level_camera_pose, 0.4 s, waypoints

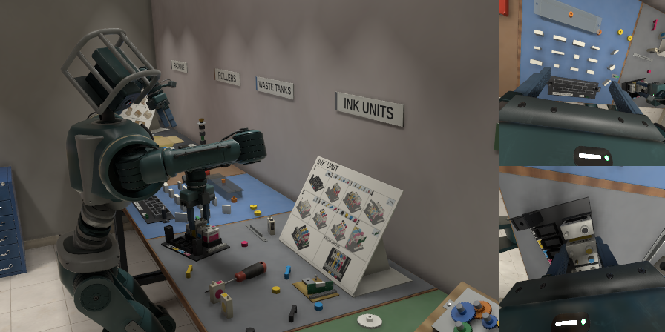R -189 640 1641, 0 100 1, 72 0 69, 49. L -325 384 2053, 36 93 -1, 38 -16 -91, 110. Base. Camera 703, -1 27 96, 100 4 0
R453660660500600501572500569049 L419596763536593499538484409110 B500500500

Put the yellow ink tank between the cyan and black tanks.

R453663660500600501572500569037
